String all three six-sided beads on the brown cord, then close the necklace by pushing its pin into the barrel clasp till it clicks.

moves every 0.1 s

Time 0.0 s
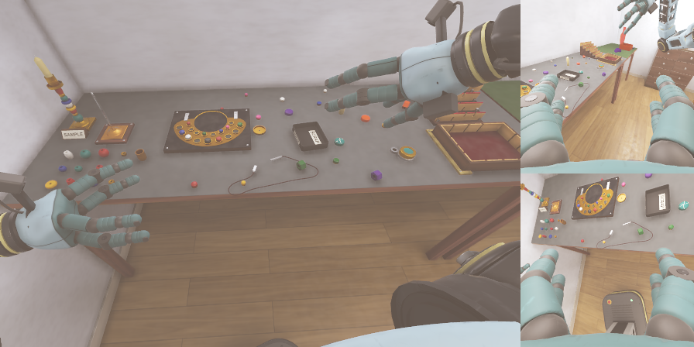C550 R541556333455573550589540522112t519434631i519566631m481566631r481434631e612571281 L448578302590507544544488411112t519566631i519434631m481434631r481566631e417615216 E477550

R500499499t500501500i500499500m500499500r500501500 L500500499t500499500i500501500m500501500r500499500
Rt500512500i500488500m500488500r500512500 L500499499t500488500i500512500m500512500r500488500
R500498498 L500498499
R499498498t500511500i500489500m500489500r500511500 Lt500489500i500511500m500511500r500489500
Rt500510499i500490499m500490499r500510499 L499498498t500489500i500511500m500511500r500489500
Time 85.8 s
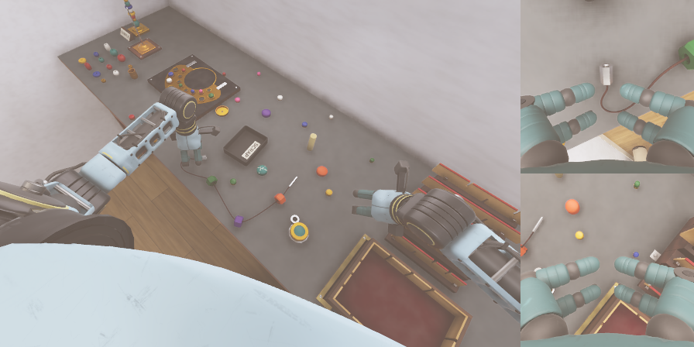C560 R566634306504587549600501492014t519485609i519515609m481515609r481485609e610589218 L446662358495600499514500401024t519520609i519480610m481480609r481520609e414600290 E522560

R477497482496504502500 L499512499500497500500
R467497474495505504500 L499516499500496500500
R456496466493507505500e485517508 L499517499
R451495461492508505500 L500515498
R447495459491509505500 L500510499
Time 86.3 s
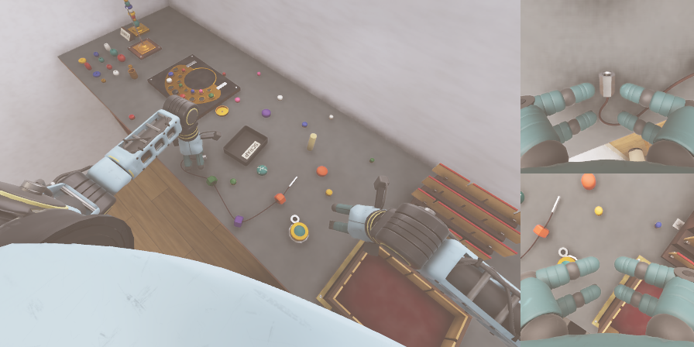C560 R552633295503591542599505484014t519485609i519515609m481516609r481485609e606594220 L446668358495600499517500402024t519520609i519480610m481480609r481520609e416601290 E522560

R445496460490510506500 L500507499
R442498466488511506500
R441503476487513507500e449530526
R445511499485515506500
R454519522484516506500
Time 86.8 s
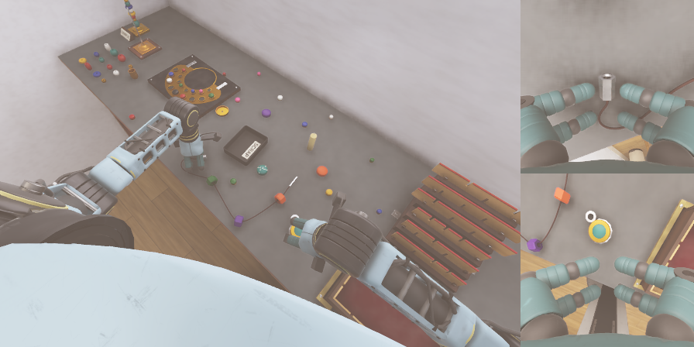C560 R528633283500597526593509465014t519485609i519515609m481515609r481485609e587607229 L446669358495600499517500402024t519520609i519480609m481480609r481520609e417601290 E522560

R468524542485515506500
R481526554487513505500
R492526560490511504500e470492538
R498526562492510503500e474486540
R501525562493509502500e475482541
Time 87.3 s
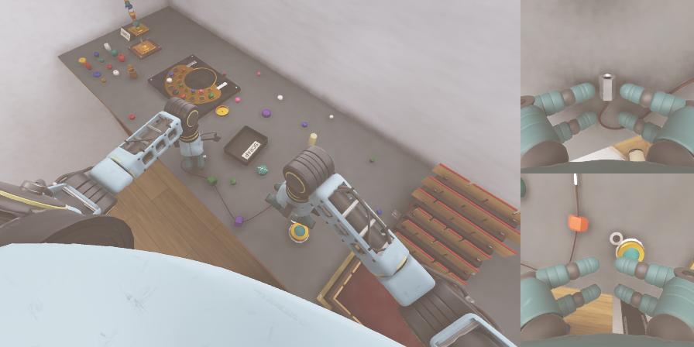C560 R518646307498600504583504444014t519485609i519515609m481515609r481485609e568608245 L446670358495600499517500402024t519520609i519480609m481480609r481520609e417601290 E522560

R501526561493509502500e472478542 Li500499500
R502526557494508502500
R502528550495507502500
R502529535497505501500
R502529521 Li500499501
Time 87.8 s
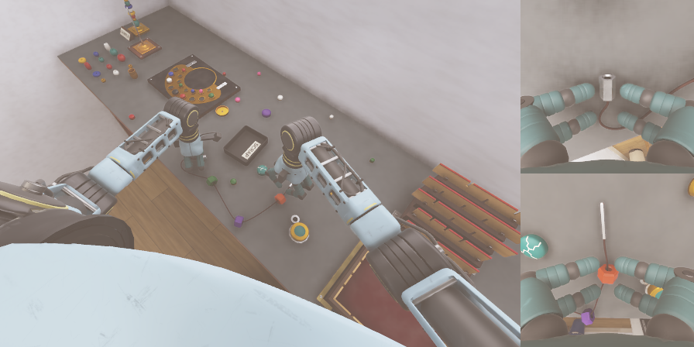C560 R518658328496600493577499436014t519485609i519515609m481515609r481485609e555596262 L446669358495600499517500401024t519520609i519480609m481480609r481520609e417601290 E522560

R502523509
R502517503
R503509501
R502504500
hold
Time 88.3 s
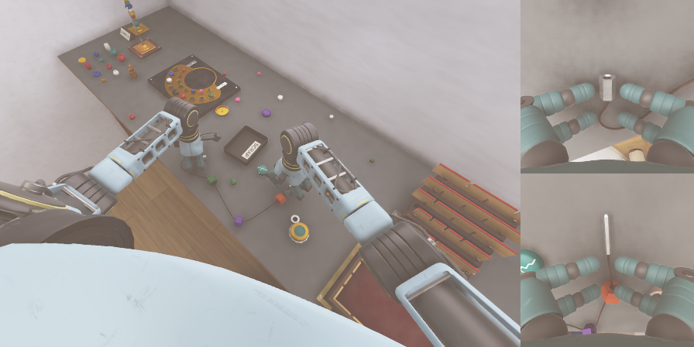C560 R518664330496600494576500436014t519485609i519515609m481515609r481485609e551594264 L446669358495600499517500402024t519520609i519480609m481480609r481520609e417601290 E522560

hold
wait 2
R501503498500499500500 L500497498500499500500t500495500i500504501m500505500r500495500e498497502
R502507498500497500500 L500494498500498500500
R502510498500496500500 Lt500495500i500505500r500495500
R502512498 Lt500495500i500505499m500505500r500495500
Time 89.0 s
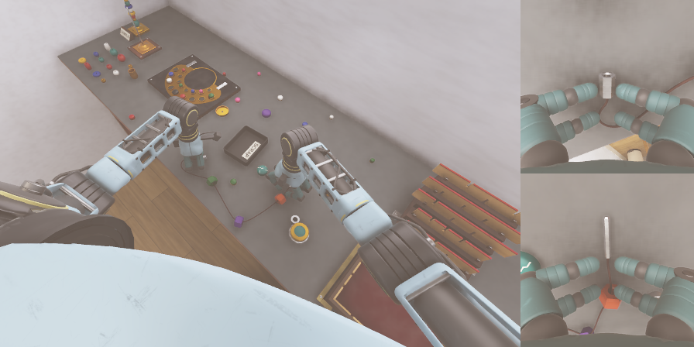C560 R519666330496600494578499438014t519485609i519515609m481515609r481485609e551594264 L446668357495600499519500402016t519515609i519483610m481484609r481515609e416601290 E522560

R501510498500498500500e499495504 Lt500495500i500505499m500505500r500495500
R501507498e501495505 L501498499t500495500i500505500m500505500r500495500
Lt500495500i500505500m500505500r500495500
Lt500501500i500499500m500505500r500495500
Li500499499m500505500r500495500
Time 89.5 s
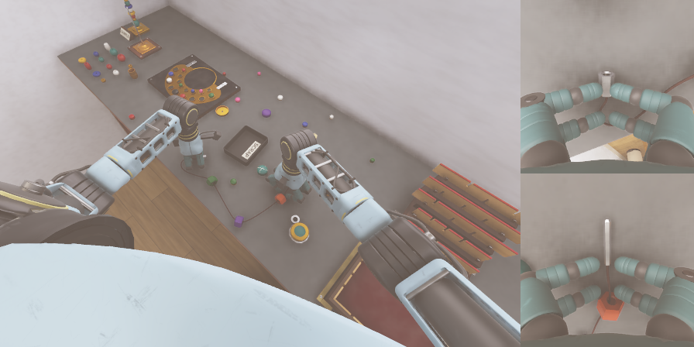C560 R519669330496600494579499439014t519485609i519515609m481515609r481485609e551593265 L446668357495600499519500402007t519510610i519488610m481491609r481509609e416600290 E522560

Lt500501499i500499499m500505500r500495500
Lt500496498i500505497m500502498r500498498
Lt500495498i500507497m500503497r500497497
Li500506498m500502497r500498497
hold
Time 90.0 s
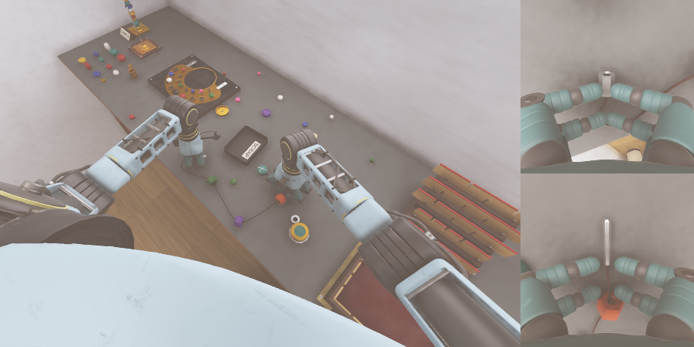C560 R519669330496600494579499439014t519485609i519515609m481515609r481485609e551593265 L446668357495600499519500402006t519510609i519488609m481494608r481506608e416601290 E522560

L500498499t500496498i500506497m500503498r500497498
L500497499t500496497i500506496m500504497r500496497
Lt500495497i500507496
L500497498t500494496i500508495m500505496r500495496
hold
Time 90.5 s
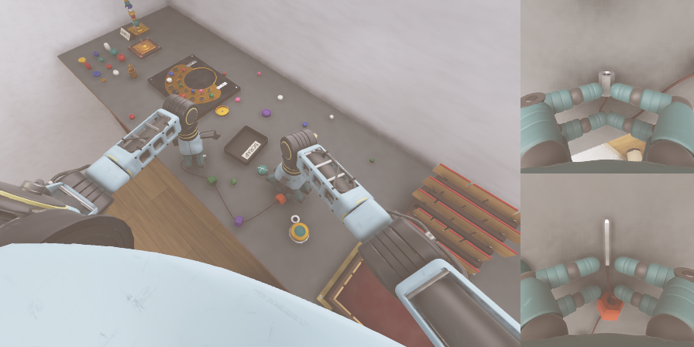C560 R519669330496600494579499439014t519485609i519515609m481515609r481485609e551593265 L446667357495600499519500402005t519510609i519488609m481494608r481506608e416600290 E522560

Rt500499501 L501498499i500509494m500506496r500494496
Lt500493495i500510493m500506495r500494495
hold
Li500511492m500507495r500493495
Rt500505500i500495500m500495500r500505500
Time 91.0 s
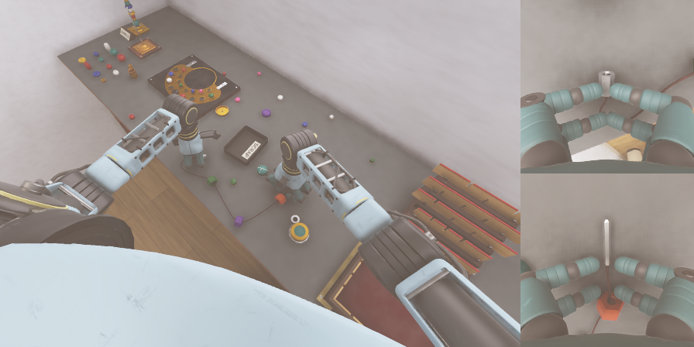C560 R519669330496600494579499439014t519485609i519515609m481515609r481485609e551593265 L446667358495600499519500402005t519510609i519488609m481494607r481505607e416600290 E522560

hold
R501499499t500505500i500495500m500495500r500505500
Rt500505500i500495500m500495500r500505500
Rt500505500i500495500m500495500r500505500
Rt500505500i500495500m500495500r500505500
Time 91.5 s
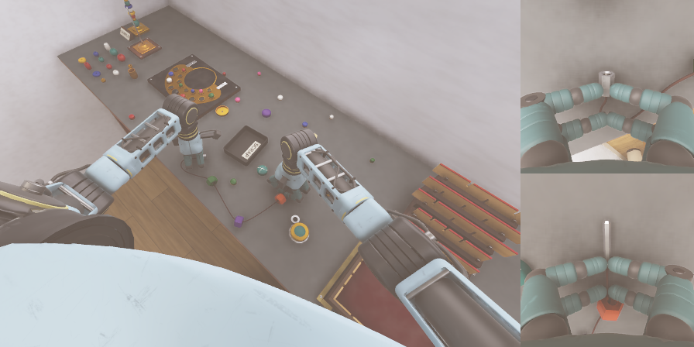C560 R519669330496600494579499439000t519493609i519508609m481508609r481492609e551593265 L446667357495600499519500402005t519510609i519488609m481494607r481505607e416600290 E522560

R500499498t500499500i500500501m500495500r500505500
Rt500499500i500501500m500495500r500505500
Rm500494499r500506499
Rm500493498r500507498
Rt500502499i500496498m500496496r500504496
R501498498t500503498i500494497m500494494r500506494
R501496498t500503498
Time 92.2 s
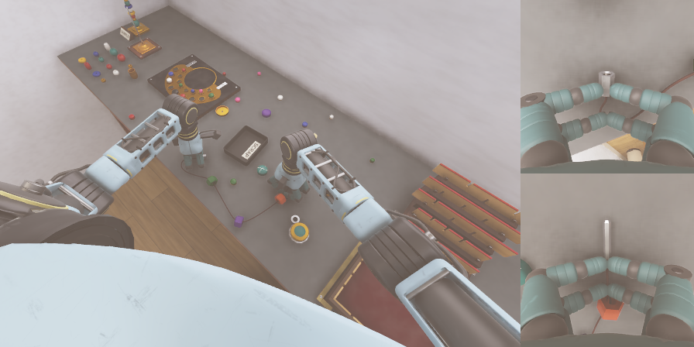C560 R519669330496600494579499439000t519493609i519508609m481506612r481494612e551593265 L446667357495600499519500402005t519510609i519488609m481494607r481505607e416600290 E522560

R501493498
R500488499
R501480499t500503498i500496497m500493495r500507495
R501472499i500495497
R501474498t500504497i500494496m500492494r500508494
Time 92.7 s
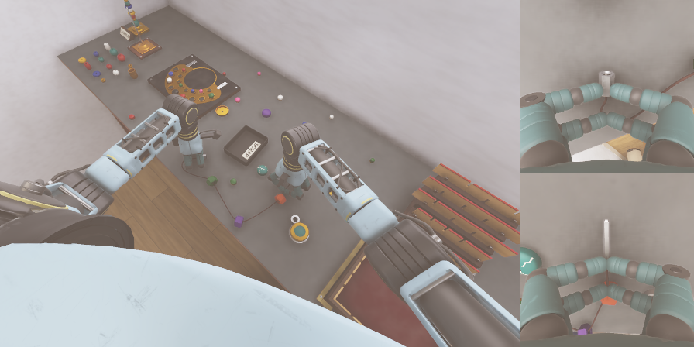C560 R519663330496600494579500439000t519493609i519506609m481506610r481494610e554594265 L446667357495600499519500402005t519510609i519488609m481494607r481505607e416600290 E522560

R501480498
R501489498i500493495m500491493r500509493
Rt500505496m500490492r500510492
Ri500492494
hold
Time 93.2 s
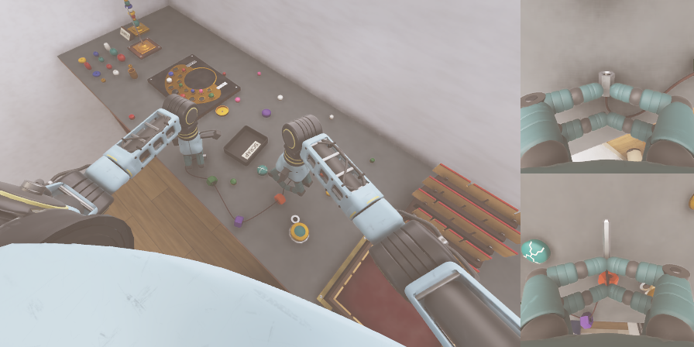C560 R519658330496600494579499439000t519493609i519506609m481506610r481494610e556594264 L446667357495600499519500402005t519510609i519488609m481494607r481505607e416600290 E522560

Rt500506495i500491493m500489491r500511491
R500499498500499501500 L500498498t500492494i500513490m500509493r500491493
R499499496500495502500t500507495i500490492m500488490r500512490 L500494498t500491493i500514489m500510492r500490492
R498498493499490504500m500487490 L501487498500501500500i500515488r500490491
R496497487498480508500t500507494i500489491m500487489r500513489 L506476497501504498500t500490492
R494496481497470513500t500508494i500488490 L513469494503509496500
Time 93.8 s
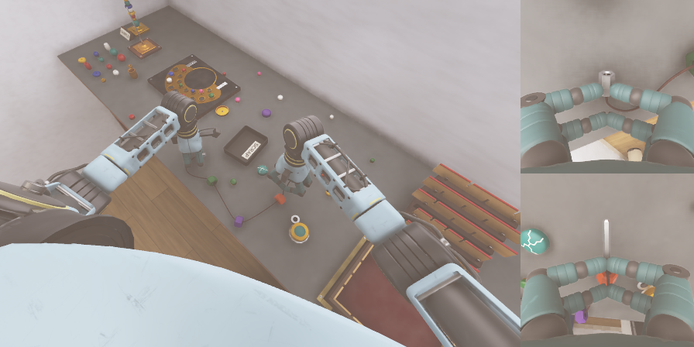C560 R518657328493599492586502448000t519493609i519506609m481505610r481495610e557595264 L446663357496600499518500402005t519510609i519488609m481495607r481505607e414600289 E522560

R493496475497461517500m500486488r500514488 L527472488507521492500
R491495472498456520500e516506492 L542481482511533488500
R490494471500454523500e517506491 L552489478514542486500
R490494470502454525500e516506491 L557493476517544486500
R489494471504455527500 L558495476520544487500
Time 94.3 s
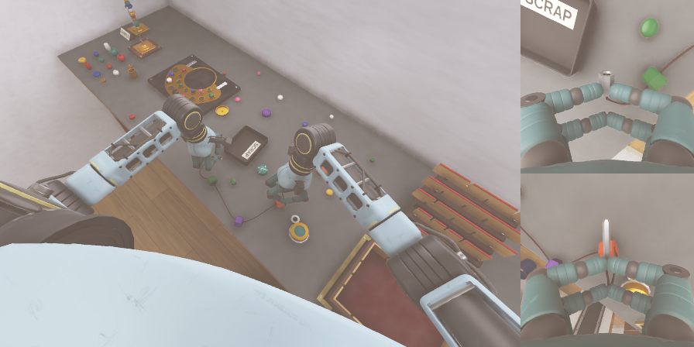C560 R514655318475595481597526502000t519493609i519506609m481505610r481495610e564598260 L461655352512599512478514403005t519510609i519488609m481495607r481505607e408599284 E522560

R488495475506458526500 L557496475522543488500
R485496488505468521500 L555496475524540490500
R484497501504479514500 L552496474523536492500
R486498508 L542497474517525494500
R490499508501496503500 L531499476510515496500
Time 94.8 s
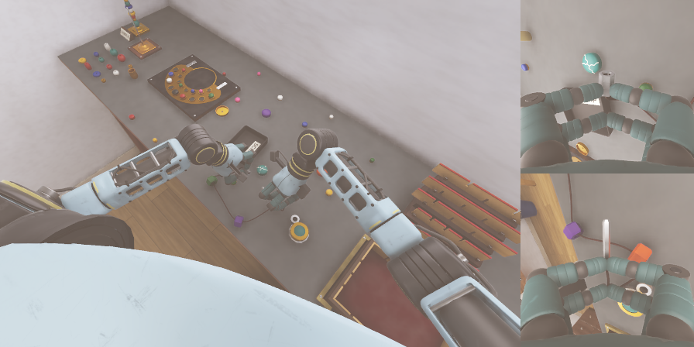C560 R507654312459586470570551550000t519493609i519506609m481505610r481495610e563598260 L487653341539588529432548444005t519510609i519488609m481495607r481505607e406600278 E522560

R495499505 L520499481
L512499486
L506499492
hold
hold
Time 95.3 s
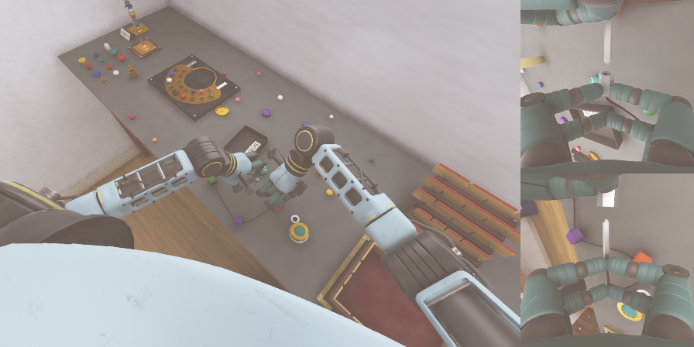C560 R505653314458586470570551550000t519493609i519506609m481505610r481495610e561597262 L493653336542586530431551450005t519510609i519488609m481495607r481505607e407601276 E522560

hold
hold
R501500500
R501500501
R500499502
R498499503
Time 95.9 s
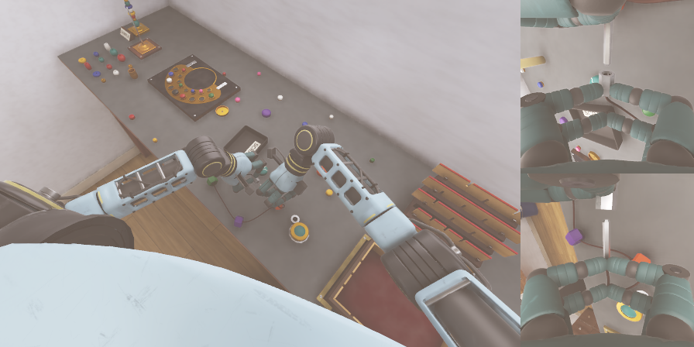C560 R505654314458586470570551550000t519493609i519506609m481505610r481495610e561597262 L493653336542586530431551450005t519510609i519488609m481495607r481505607e407601276 E522560

R497499503
R498499503
R498499503
R498499503
R498500502
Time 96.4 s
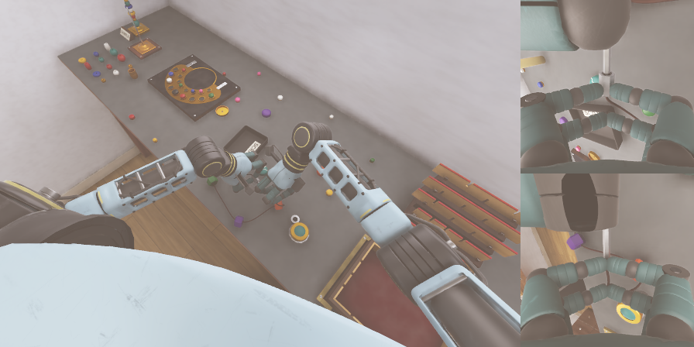C560 R504653316458586470570551550000t519493609i519506609m481505610r481495610e559595264 L493653336542586530431551450005t519510609i519489609m481495607r481505607e407601276 E522560

hold
hold
hold
R500499500
R499499501
R498499502
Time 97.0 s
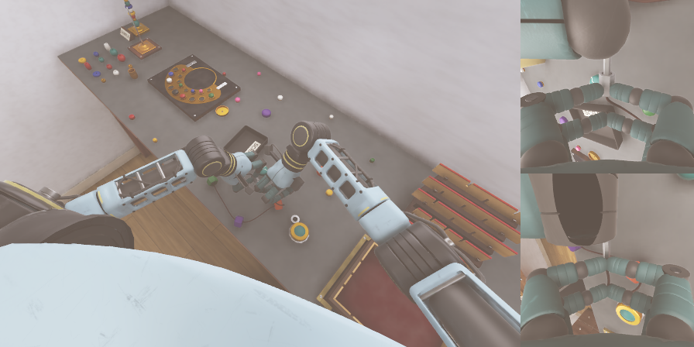C560 R504654317458586470570551550000t519493609i519506609m481505610r481495610e558594264 L492653336542586530431551450005t519510609i519489609m481495607r481505607e407601276 E522560

R496499504
R496499505
R496498505
R496498504
R496498503
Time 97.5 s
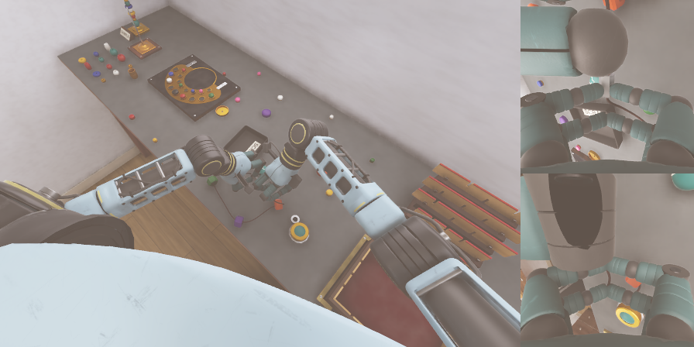C560 R503654319458586470570551550000t519494609i519506609m481505610r481495610e556593266 L492653336542586530431551450005t519510609i519489609m481495607r481505607e407601276 E522560

hold
hold
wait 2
R500499499
R501499498
R502499496
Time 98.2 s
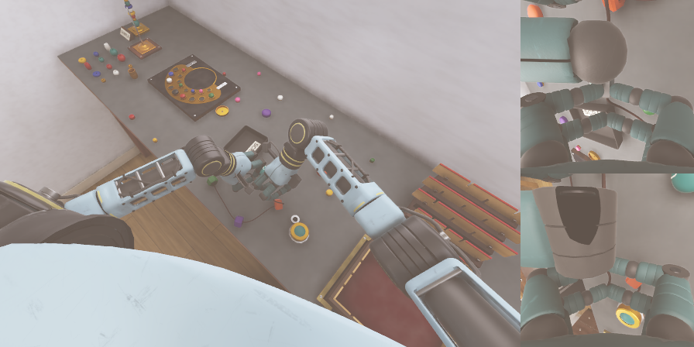C560 R503654319458586470570551550000t519494609i519506609m481505610r481495610e555593266 L492653336542586530431551450005t519510609i519489609m481495607r481505607e407601276 E522560

R503499495
hold
hold
hold
R501499498
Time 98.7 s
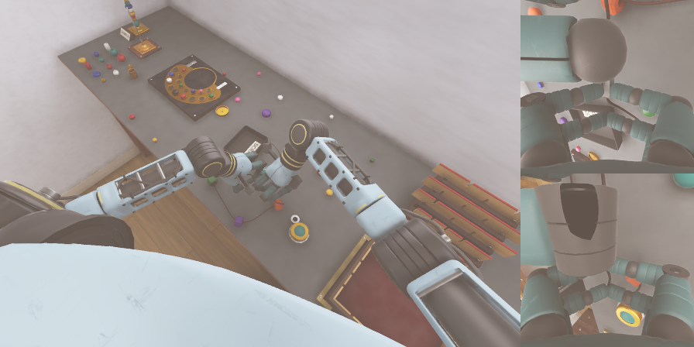C560 R503654318458586470570551550000t519494609i519506609m481505610r481495610e556593265 L493653335542586530431551450005t519510609i519489609m481495607r481505607e407601276 E522560

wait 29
Li500514490r500490492
hold
hold
hold
hold
hold
hold
hold
hold
hold
hold
hold
hold
hold
hold
hold
Lt500492493i500511492m500508493r500492493
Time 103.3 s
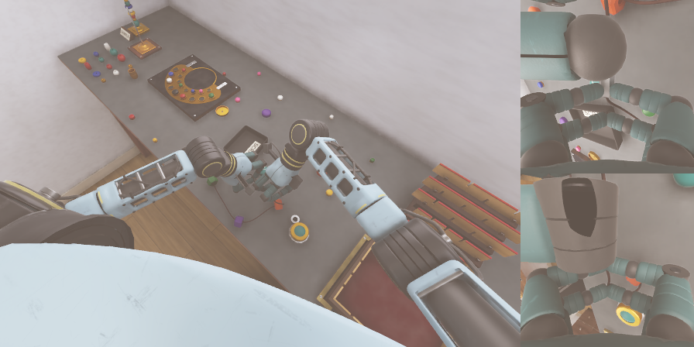C560 R503653318458586470570551550000t519494609i519506609m481505610r481495610e556593265 L493653336542586530431551450005t519510609i519489609m481495607r481505607e407601276 E522560

Lt500497498i500505498m500503498r500497498
Lt500501500i500499500m500499500r500501500
Lt500503500i500497500m500497500r500503500
Lt500505500i500495500m500495500r500505500
Lt500511500i500489500m500488501r500512501
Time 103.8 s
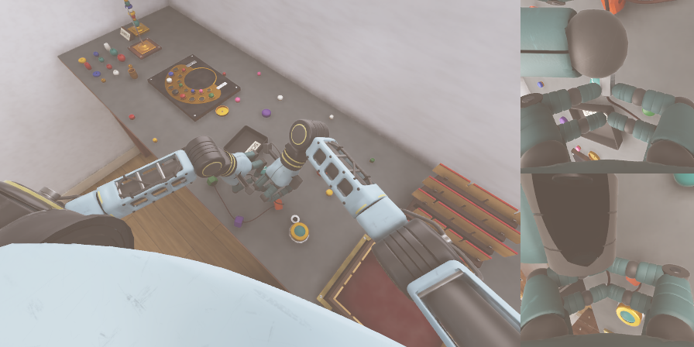C560 R503654318458586470570551550000t519494609i519506609m481505610r481495610e557593265 L493653336542586530431551450010t519512609i519486609m481492607r481508608e407601276 E522560

Lt500509500i500493500r500511501
Lt500505500m500491501r500509501
hold
hold
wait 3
L498498501
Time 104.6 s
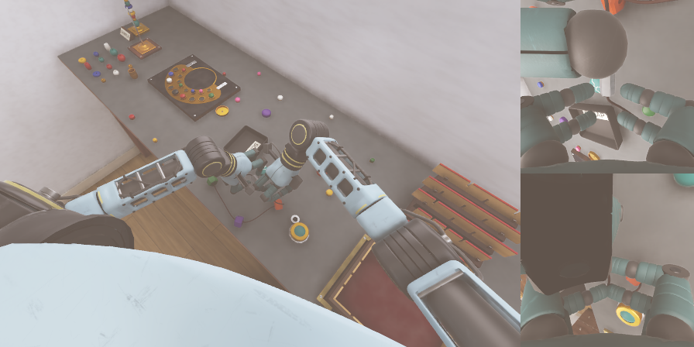C560 R503654318458586470570551550000t519494609i519506609m481505610r481495610e557593265 L493653336542586530431551450025t519520609i519480609m481480609r481520609e407601276 E522560

L494496504
L486492511
L480489516
Re506494505 L483490513
R500499499e511488509 L491494507
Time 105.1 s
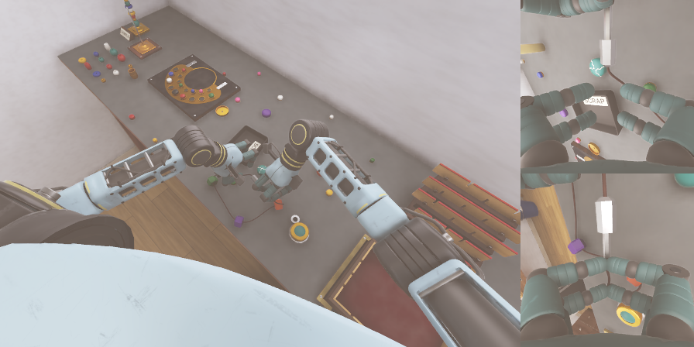C560 R503654318458586470570551550000t519494609i519506609m481505610r481495610e557593265 L487650341542586530431551450025t519520609i519480609m481480609r481520609e403598278 E522560

Re515484512
Re514482513
Re513481513
R501500499501500499500 L492495506
R500502501503500496500 L478488518
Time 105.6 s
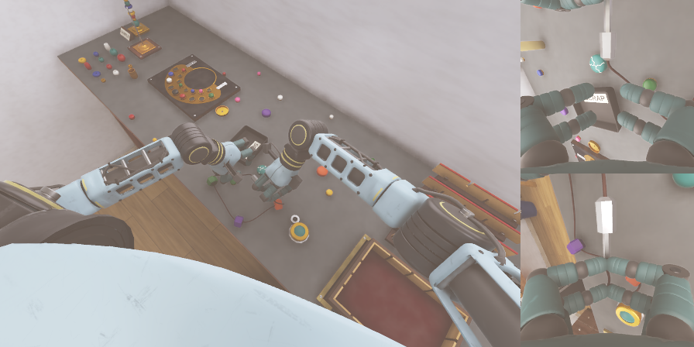C560 R503654318459587471570550551000t519494609i519506609m481505610r481495610e563586270 L485649342542586530431551450025t519520609i519480609m481480609r481520609e402597278 E522560

R499506504507500491500 L466481528
R497511507512500485500 L460478533
R496516510516500479500 L464480529
R495520512519500474500 L474484522
R495522511518500475500 L485490512
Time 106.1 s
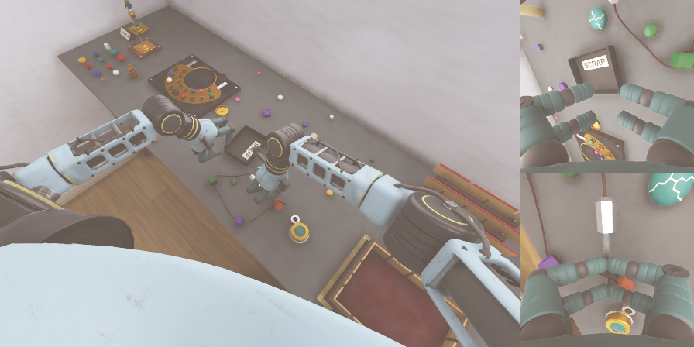C560 R502661322485598489580519557000t519494609i519506609m481505610r481495610e558584272 L470641354542586529431551450025t519520609i519480609m481480609r481520609e395587282 E522560

R496523509515500480500e467495502 L493495505
R498519506510500488500
R500514503
R501508500502500498500
hold
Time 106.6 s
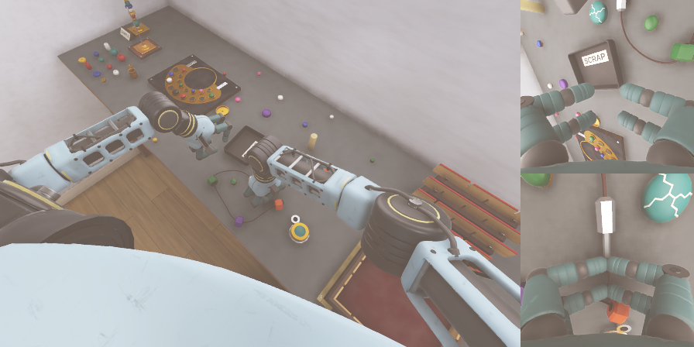C560 R502668325500600500581500558000t519494609i519506609m481505610r481495610e549584272 L469641355542586530431551450025t519520609i519480609m481480609r481520609e395586283 E522560

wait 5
R501499498
hold
hold
hold
Rt500507494i500490491m500488489r500512489
Rt500499497i500498495m500498494r500502494
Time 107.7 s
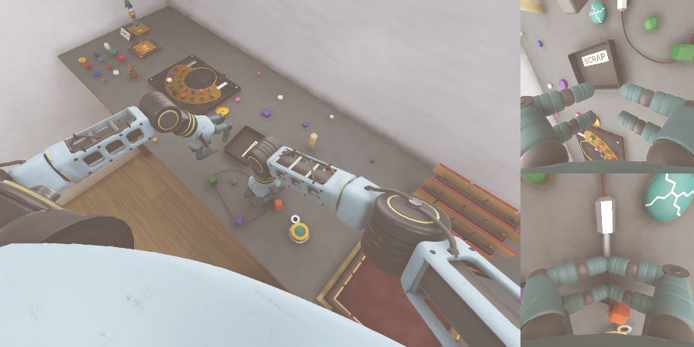C560 R502668325500600500581500558000t519494609i519506609m481505610r481495610e549584272 L469641355542586530431551450025t519520609i519480609m481480609r481520609e395586283 E522560

Rt500491500i500509500m500509499r500491499
Rt500489501i500513501m500513500r500487500
Rt500488502i500514502m500513501r500487501
Rt500494501i500508501m500508501r500492501
hold
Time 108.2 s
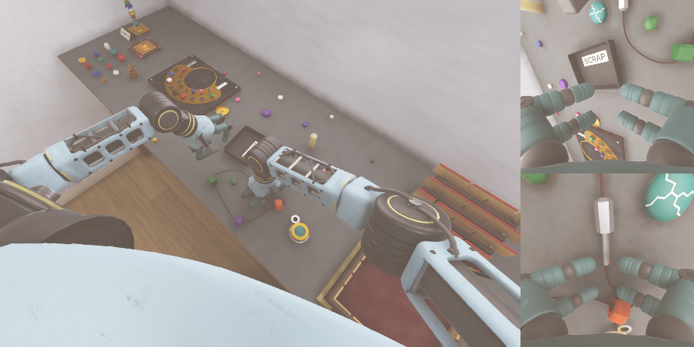C560 R502668325500600500581500558022t519481609i519519609m481519609r481481609e549584272 L469641355542586530431551450025t519520609i519480609m481480609r481520609e395586283 E522560

hold
R501496498
R501491498
R501481499502500500500
R502468501505500502500
R506461503511500504500
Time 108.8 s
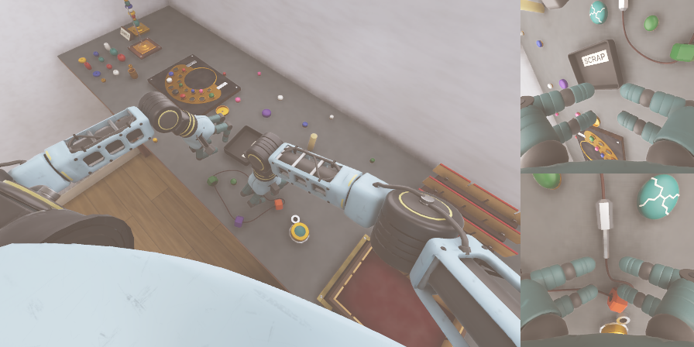C560 R502664325500600501581500558022t519481609i519519609m481519609r481481609e554582273 L469641355542586530431551450025t519520609i519480609m481480609r481520609e395586282 E522560

R510460505520500508500
R512465506526500511500
R512470506528500512500
R510477505524500511500e543497488
R507484504518500508500
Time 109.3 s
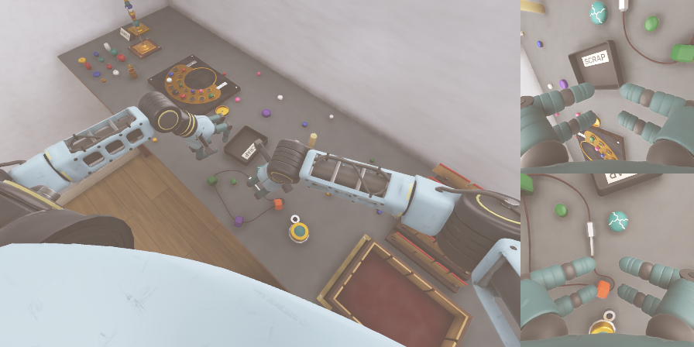C560 R505648329486592535582491557022t519481609i519519609m481519609r481481609e577580271 L469641355542586530431551450025t519520609i519480609m481480609r481520609e395586283 E522560

R504491502511500505500
hold
hold
hold
hold
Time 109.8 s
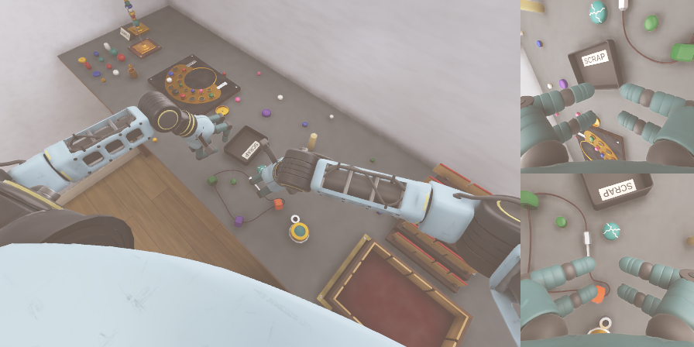C560 R506645330482588544582489556022t519481609i519519609m481519609r481481609e581580269 L469641356542586530431551450025t519520609i519480609m481480609r481520609e395586283 E522560

hold
hold
hold
hold
hold
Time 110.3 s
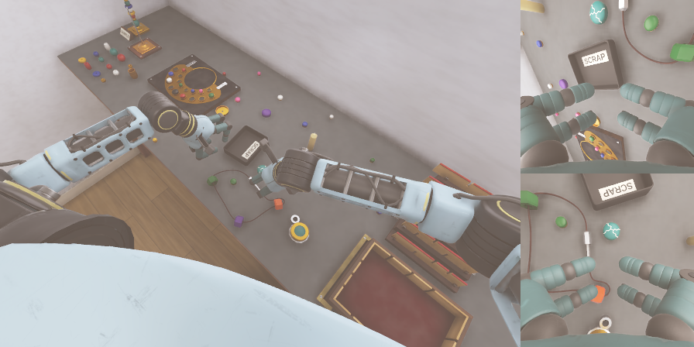C560 R506645330482588544582489556022t519481609i519519609m481519609r481481609e581580269 L469641356542586530431551450025t519520609i519480609m481480609r481520609e395586283 E522560

done
